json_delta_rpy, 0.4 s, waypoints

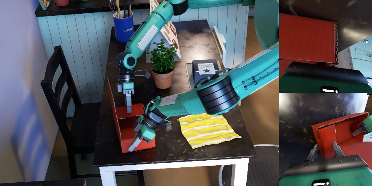R 710 66 63, 2 42 -91, -19 89 41, 50. L 696 268 25, 63 17 -76, -21 98 4, 10. Base. Camera 559 1400 1043, 6 -83 -56, -100 -2 -8

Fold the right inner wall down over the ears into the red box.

{"right": {"position": {"x": 13.8, "y": 1.2, "z": -16.5}, "rotation": {"roll": -9.2, "pitch": -14.8, "yaw": -2.6}, "grip": 0.39}, "left": {"position": {"x": -0.1, "y": 0.6, "z": -6.2}, "rotation": {"roll": 1.9, "pitch": -0.8, "yaw": 0.2}, "grip": 0.00}}
